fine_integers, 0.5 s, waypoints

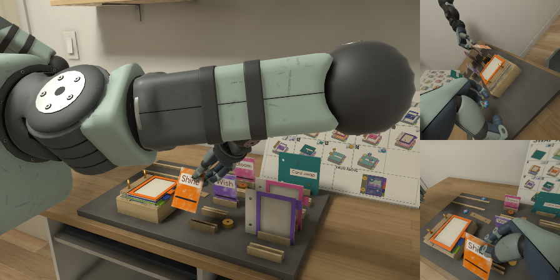R 393 -168 147, -23 70 -67, 95 1 -31, 0, tips 13 35 104, 18 45 106, 3 43 105, -11 41 102. L 456 139 126, 1 -1 -100, 0 100 -1, 24, tips 13 -14 90, 13 -65 92, 5 -36 62, -8 -34 55. Base. Camera -209 -526 470, 83 45 -33, 47 -88 -3
39317,-16763,14671,-17594,-15529,-4123,0,1328,3486,10431,1759,4518,10582,309,4327,10487,-1103,4062,10217,45576,13888,12550,38,31294,-93,2401,1321,-1408,9004,1329,-6500,9155,499,-3637,6198,-817,-3388,5500,0,0,0

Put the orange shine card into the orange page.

43927,-7047,14962,-16573,-12545,-691,0,1335,4673,9993,1694,3683,10270,328,4212,10405,-990,3867,10206,45705,13999,12503,35,31339,-86,2414,1315,-1410,8999,1332,-6508,9151,501,-3639,6210,-821,-3402,5438,-5,4,3
